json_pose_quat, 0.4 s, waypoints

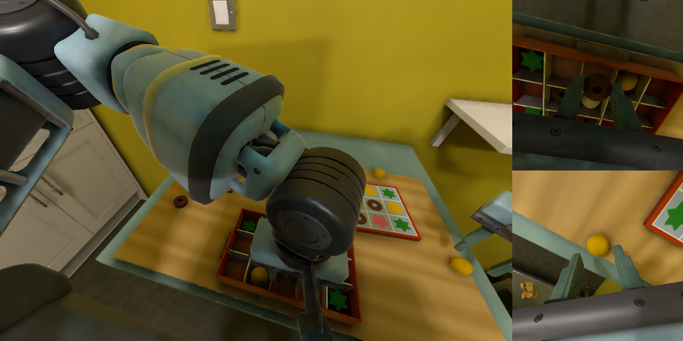R 456 -337 64, 0 0 -100, 71 71 0, 39. L 328 -2 73, 0 0 -100, 0 100 0, 34. Base. Head 15 44. Camera 220 22 409, 70 19 -69, 27 -96 0
{"right": {"position": [0.456, -0.337, 0.064], "rotation": [0.001, -0.384, -0.923, 0.001], "gripper": 0.039}, "left": {"position": [0.328, -0.002, 0.073], "rotation": [0.002, 0.001, -1.000, -0.002], "gripper": 0.034}, "base": [0.000, 0.000, 0.000], "head": [0.270, 0.762]}

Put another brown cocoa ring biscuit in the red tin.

{"right": {"position": [0.457, -0.337, 0.032]}, "left": {"position": [0.328, -0.002, 0.056], "rotation": [-0.001, 0.000, -1.000, 0.000]}, "head": [0.282, 0.753]}
